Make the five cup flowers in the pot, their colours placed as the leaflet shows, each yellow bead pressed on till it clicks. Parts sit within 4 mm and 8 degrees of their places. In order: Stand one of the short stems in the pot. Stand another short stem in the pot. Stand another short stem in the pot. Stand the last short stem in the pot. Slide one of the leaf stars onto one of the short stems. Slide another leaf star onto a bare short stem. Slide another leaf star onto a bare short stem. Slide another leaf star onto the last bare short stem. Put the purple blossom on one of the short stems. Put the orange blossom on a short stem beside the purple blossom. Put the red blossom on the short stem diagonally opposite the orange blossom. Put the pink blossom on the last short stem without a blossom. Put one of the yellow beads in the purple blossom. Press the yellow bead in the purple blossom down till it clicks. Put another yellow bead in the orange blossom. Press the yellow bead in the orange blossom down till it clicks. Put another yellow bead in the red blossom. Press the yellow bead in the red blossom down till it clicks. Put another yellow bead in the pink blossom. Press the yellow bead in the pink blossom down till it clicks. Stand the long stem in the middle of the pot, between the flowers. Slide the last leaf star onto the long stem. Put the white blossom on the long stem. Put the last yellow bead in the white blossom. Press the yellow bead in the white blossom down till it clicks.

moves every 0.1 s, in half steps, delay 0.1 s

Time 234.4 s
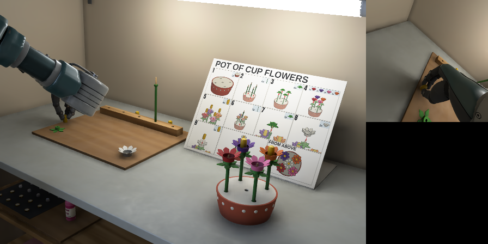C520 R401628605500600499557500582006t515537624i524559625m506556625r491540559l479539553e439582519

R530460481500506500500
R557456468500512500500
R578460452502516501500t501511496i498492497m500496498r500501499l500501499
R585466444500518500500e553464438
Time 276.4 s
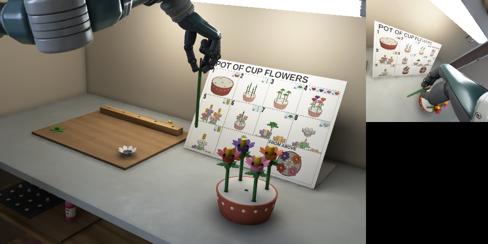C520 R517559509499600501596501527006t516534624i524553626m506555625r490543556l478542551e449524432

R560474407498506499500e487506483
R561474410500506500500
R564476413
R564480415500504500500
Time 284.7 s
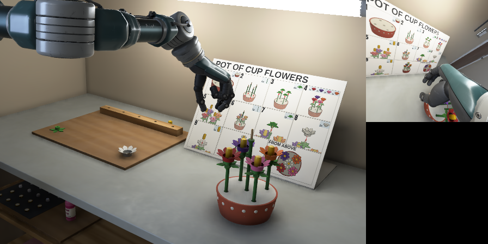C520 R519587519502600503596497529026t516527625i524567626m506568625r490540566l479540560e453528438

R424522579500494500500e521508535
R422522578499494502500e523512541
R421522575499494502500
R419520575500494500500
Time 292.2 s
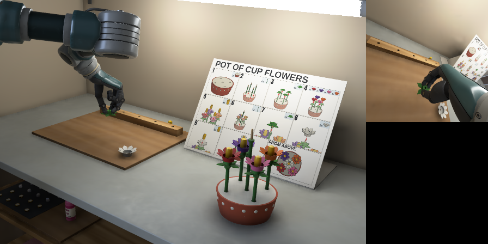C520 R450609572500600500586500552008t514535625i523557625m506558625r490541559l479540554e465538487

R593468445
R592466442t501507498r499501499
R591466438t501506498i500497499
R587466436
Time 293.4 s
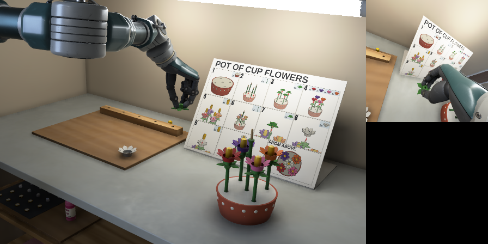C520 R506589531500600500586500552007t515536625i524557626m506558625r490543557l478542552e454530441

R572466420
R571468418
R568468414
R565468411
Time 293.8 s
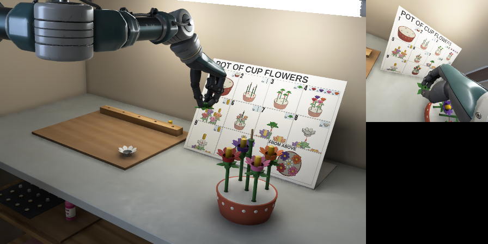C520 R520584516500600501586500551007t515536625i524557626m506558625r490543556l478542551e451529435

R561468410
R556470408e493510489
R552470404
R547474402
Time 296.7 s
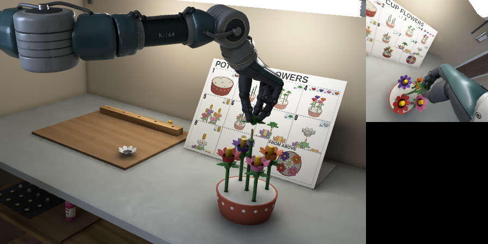C520 R543578474500600501586500551007t515536625i524557626m506558625r490543556l478542551e446532428

R497508503506504502500
R495508502
R495510502
R497510501
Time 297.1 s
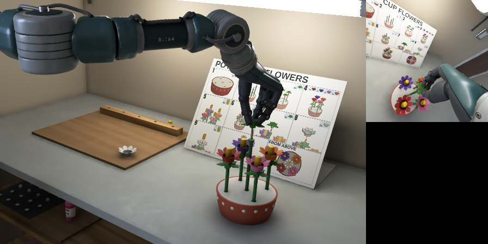C520 R543579474498600504587499549007t515536625i524557626m506558625r490543556l478542551e446533428

R497510501
R497510501
R497510501500502500500
R497508501
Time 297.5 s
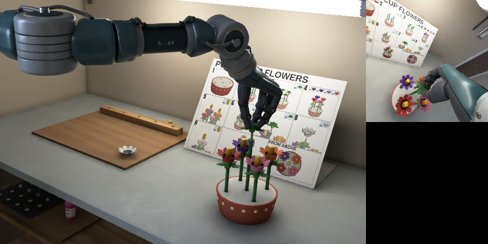C520 R543582474498600504587500549007t515536625i524557626m506558625r490543556l478542551e446533428

R497508503t502508497i499495498
R497510503
R497510501
R497510501t501507498i499496499m500497499
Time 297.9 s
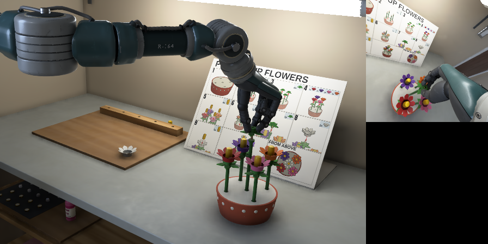C520 R543584474498600504587500549007t515536624i524557625m506558625r490543556l478542551e446534428

R497508501t501505499i499497499r500500501
R496510500l501500501
R496510500m500498499r500499502l501499501
R497508503t501506498
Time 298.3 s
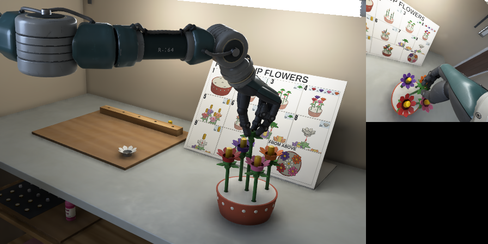C520 R543587474498600504587500549008t515535625i524557625m506558625r490543557l478542552e446534428

R497504503t500503499i500498499m500499499r500500501
Rt500499500i500499500m500499500r500501499l500501499
Ri500501500m500501500
Rt500498500i500502500m500502500
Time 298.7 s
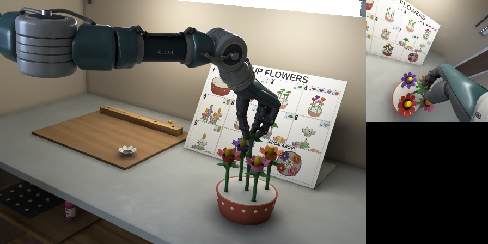C520 R543588474498600504587500549009t515534625i524557625m506558625r490543558l478541552e446534428

Rt500498500i500503500m500503500
Rt500497500i500503500m500503500
Rt500493500i500508500m500508500r500499502l500498502
Rm500506500r500497504l500499503
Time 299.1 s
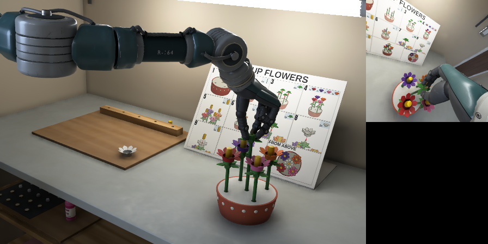C520 R543588474498600504587500549014t515532625i524560625m506561625r490543557l478542551e446534428

Rr500497504l501498506
Rt500499500i499502500r500497504
Rr500500502l500500503
Rr500500502l500500502
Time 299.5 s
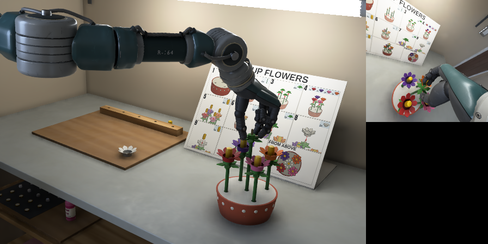C520 R543588474498600504587500549026t515526625i524567625m506567625r490539562l479539557e446534428

Rr500500502l500500502
Rr500500502
Rr500500502
hold
Rr500501501
R497492501r500501501
R497480501
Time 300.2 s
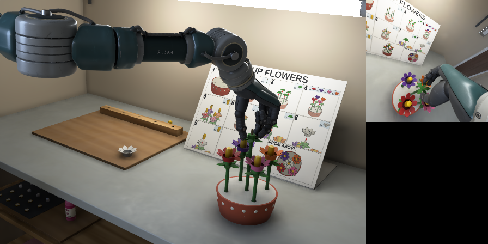C520 R543587474498600504587500549026t515526625i523567625m506567625r490540565l479540559e446534428

R497466501
R497452501
R497452501
R497464501
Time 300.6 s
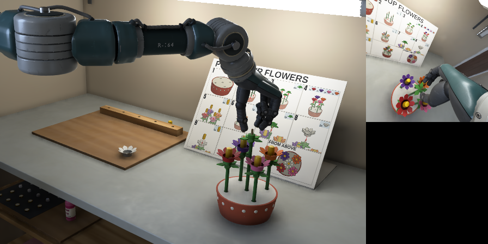C520 R543580474499600504587499549026t515526625i523567625m506567625r490540566l479540559e446532428

R497480503
R497490503
hold
hold
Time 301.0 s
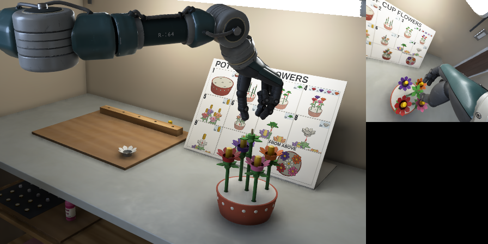C520 R543576474498600504587500549026t515526625i523567625m506567625r490540566l479540559e446532428

hold
Rt500499500i500502501
Rt500491501i499512502m499493496
Rt500477502i497525502m499481478
Rt500467499i493532498m499479462
Rt500470497i493526496m499487459
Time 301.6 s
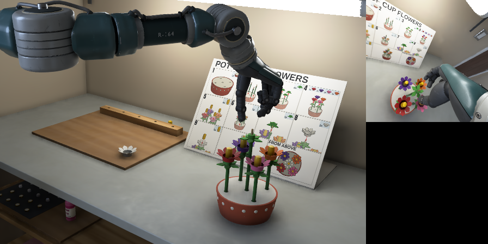C520 R543576474498600504587500549048t515506627i521590628m505549604r490540566l479540559e446532428

Ri498516496m501494471
Ri498507498
Ri498502499m501499495
Rm500500498
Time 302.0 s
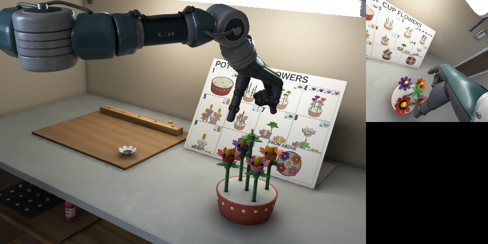C520 R543576474498600504587500549072t515488623i516606624m506543575r490540566l479540559e446532428

Ri499500500
hold
hold
hold
R493490508t501505502i500494502
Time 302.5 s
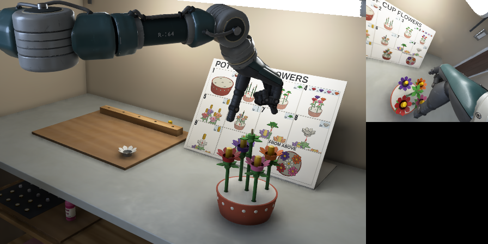C520 R543576474498600504587500549072t515488623i515606624m506544574r490540566l479540559e446532428

R484484520t501511502i500489502
R465492543500504500500t500511501i499489501e498500495
R449508564498508499500t500512500i500488500e493498491
R437526579498510499500t500509500i500489500e491494490
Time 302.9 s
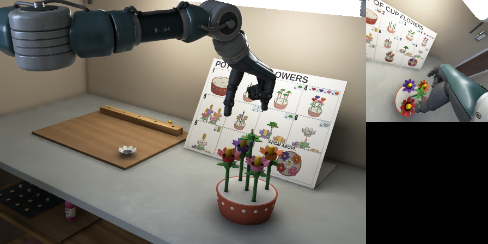C520 R538575480498600504588500547056t515499625i515594625m506544574r490540566l479540559e445531427

R433536584498510499500t500510500i500495500e497492497
R429544582500512500500t500505500i500495500
R429544582500514500500t500504500i500497500
R428546580500514500500t500500499i500498500
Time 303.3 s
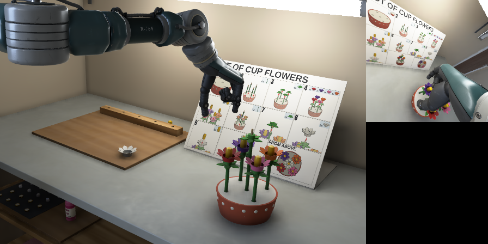C520 R523584499499600503592499539041t515508625i515585625m506544574r490540566l479540559e444529426

R424546579498514499500t500505500i500494500m500500498r500500499l500500499
R423546576498516499500t500499500i500499500m500499500r499500500l500499500e523506525
R421546571500516500500t500504500i500495500m500500499r500500499e528514534
R419546568501516498500t500499500i500502500m500500501r500500501
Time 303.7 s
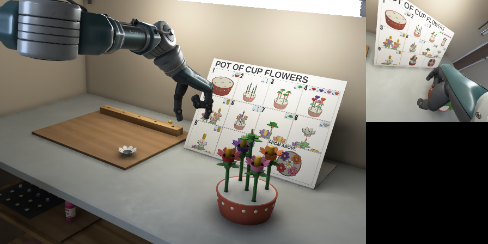C520 R509593512500600502595499530038t515510625i515582625m506543574r490540566l478539559e447528429

R416544567501516498500
R413546564498516499500t500499500
R413546562498514499500
R412548559498514499500
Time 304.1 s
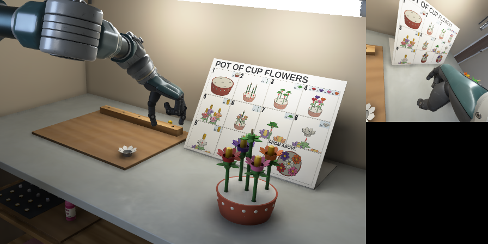C520 R490603528502600501598498518038t515510624i515583625m506544574r490540566l478539559e456530443

R411548557500514500500
R412550553500512500500
R416550548500510500500
R428550539
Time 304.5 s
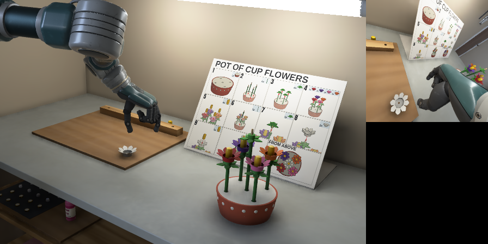C520 R472614539502600501600498510038t515510624i515583625m506544574r490540566l478539559e463533461

R445546529500504500500
R467538515
R483526506
R493512502
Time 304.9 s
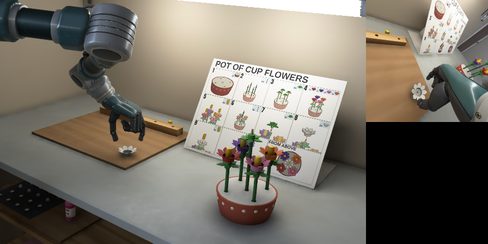C520 R464622543502600501600498508038t515510624i515583625m506544574r490540566l478539559e465536472

hold
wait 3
R499498497
hold
R499498497
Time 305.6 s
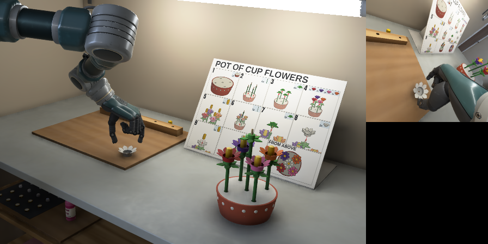C520 R464623543502600501600498508038t515510624i515583625m506544574r490540566l478539559e465536472

hold
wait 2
R497510497
R498520495
R498528495
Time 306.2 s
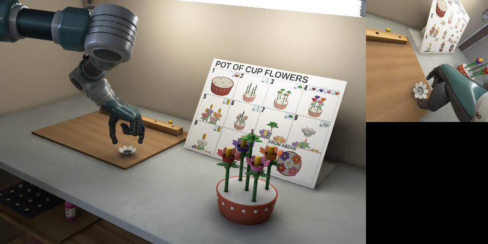C520 R464625543502600500600498508038t515510624i515583625m506544574r490540566l478539559e465536473

R498530499
R496524499
R498514499
hold
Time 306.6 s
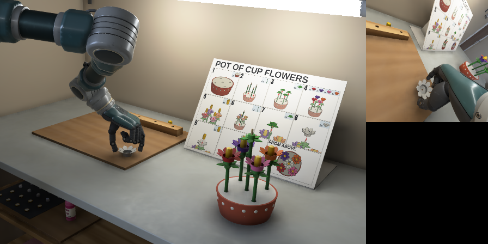C520 R464630542502600500600498508038t515510624i515583625m506544574r490540566l478539559e465538475

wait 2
Rt500505500i500495500
hold
Rt500505500i500495500
Rt500504500i500496500
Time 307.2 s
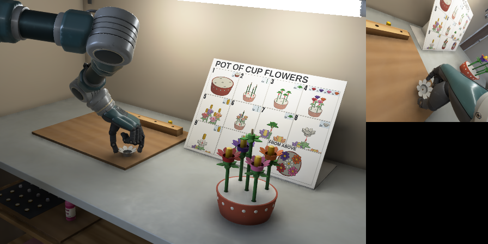C520 R464630542502600501600498508033t515514624i515580626m506544574r490540566l478539559e465538475

Rt500501500i500498500r500500499
Rm500500499l501501499
Rr500500498
Rt500501500i500498500m500500498
R496500499
Rt500502500
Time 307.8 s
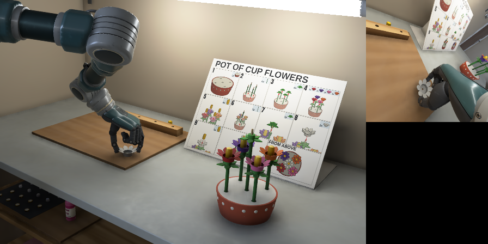C520 R464630542502600501600498508030t515515625i515577626m506544572r490540565l479540558e465538475

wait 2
R499486497
R506470496
R525452484500502500500
R546442472
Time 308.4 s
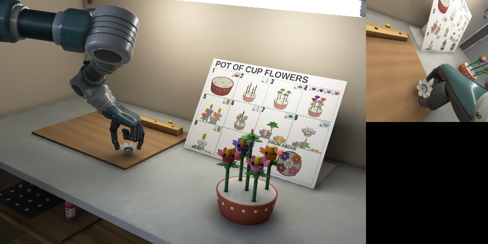C520 R466625541502600500600498507030t515516625i515577626m506544572r490540565l479540558e465536471

R564438460500504500500e484480417
R572442454500506500500e477484417
R578446450500506500500e478486421
R581448449500506500500e477488430
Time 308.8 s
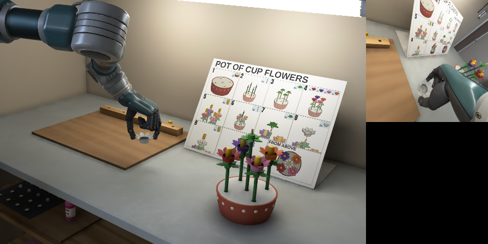C520 R481613532502600500600498504030t515516625i515577626m506544572r490540565l479540558e461532454

R580452446501508498500e474494437
R576452445501510498500
R575452442501510498500
R575452440500508500500i500498500
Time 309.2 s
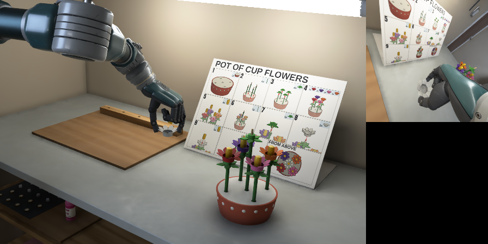C520 R498603521502600500600498498030t515516625i515577626m506544572r490540565l479540558e456531442

R574452438500508500500
R572450437501510498500e480502467
R569450436499510497500t500502500
R565452433500510500500
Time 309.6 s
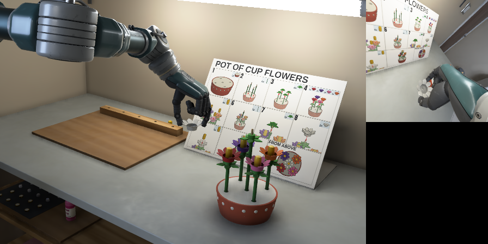C520 R514593508502600500600498491030t515516625i515577626m506544572r490540565l479540558e451530435

R564452430500508500500
R565452428501508498500
R563452427499508497500e492502488
R559454426500508500500e493506491
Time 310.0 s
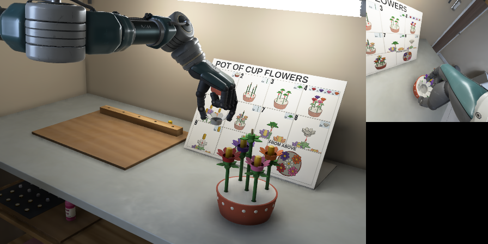C520 R528584493502600500599498485029t515516625i515577626m506544572r490540565l479540558e448530431

R557458427500506500500
R556464429501506498500
R549476437499506497500
R538488448
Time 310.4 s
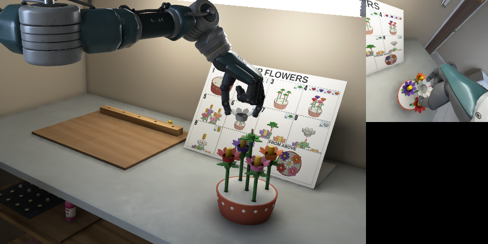C520 R539577480502600501598498481029t515516625i515577626m506544572r490540565l479540558e447530430

R523502468
R510510485
R500510496
R497504501500502500500
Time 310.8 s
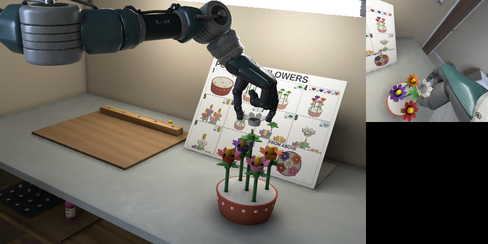C520 R543578473503600500598497481029t515516625i515577626m506544572r490540565l479540558e448530430

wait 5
R497498503
hold
hold
hold
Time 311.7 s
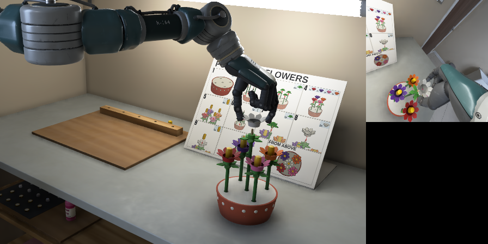C520 R543578474502600500598498480029t515516625i515577626m506544572r490540565l479540558e448530431

R494502504
R493504506
R494502504
hold
hold
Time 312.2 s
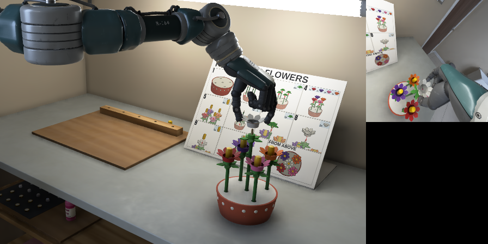C520 R543579474502600500598498480029t515516625i515576626m506544572r490540565l479540558e448530431

R497504501
R497512501
R497516503
R497516501
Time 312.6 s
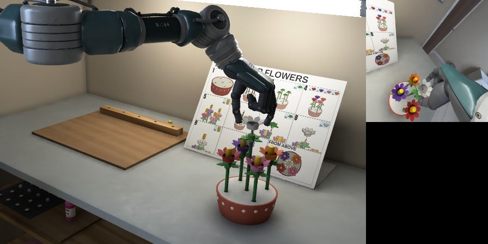C520 R543580474502600500598498480029t515516625i515576626m506544572r490540565l479540558e448530431

R497514501
R497512501t500501500
Ri500499500
Rt500499500i500501500
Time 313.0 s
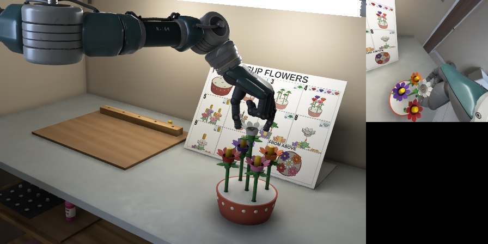C520 R543583474502600500598498480029t515516625i515576626m506544572r490540565l479540558e448530431

Rt500498500i500502500
Rt500497500i500503500
Rt500497500i500503500
Ri500504500m500500501r500500501
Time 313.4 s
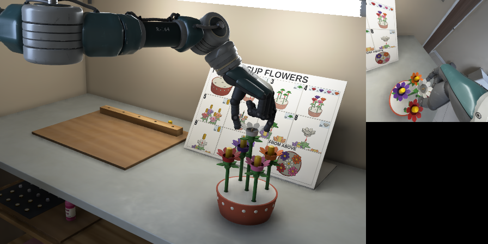C520 R543583475502600500598498480033t515513625i515580626m506544572r490540565l479540558e448530431

Ri500502500l500500501
Rm500500502
Rr500500501
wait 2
R497484501
R496472505t500503500i500497500
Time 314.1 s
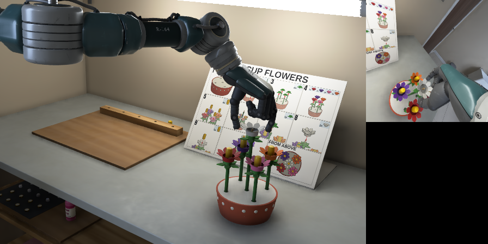C520 R543583475502600500598498480035t515513625i515581626m506544574r490540566l479540559e448530431

R487468523t500508500i500492500
R479474546500502500500t500512500i500488500e512506515
R469490574502504501500t500511500i500488500
R461506594503506499500t500504500i500493500
